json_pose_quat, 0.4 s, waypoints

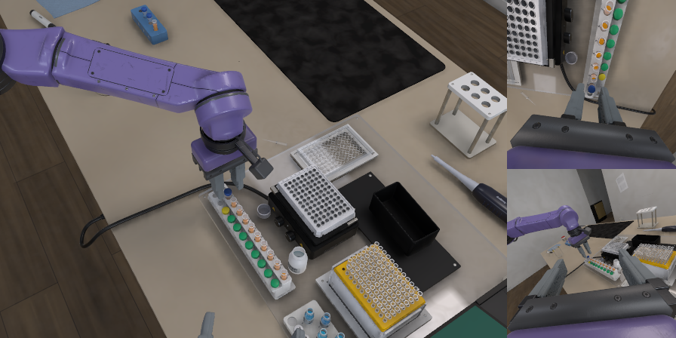R 459 -129 234, 60 79 -10, 77 -61 -21, 94. L 585 162 90, 0 0 -100, -100 1 0, 28. Camera 361 -298 806, 31 52 -80, 85 -53 -1
{"right": {"position": [0.459, -0.129, 0.234], "rotation": [0.358, -0.696, -0.258, -0.567], "gripper": 0.094}, "left": {"position": [0.585, 0.162, 0.090], "rotation": [0.001, -0.704, 0.710, 0.002], "gripper": 0.028}}

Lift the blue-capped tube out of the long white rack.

{"right": {"position": [0.458, -0.129, 0.234], "rotation": [0.358, -0.695, -0.259, -0.567]}, "left": {"position": [0.585, 0.162, 0.075], "rotation": [0.001, -0.704, 0.710, 0.001]}}
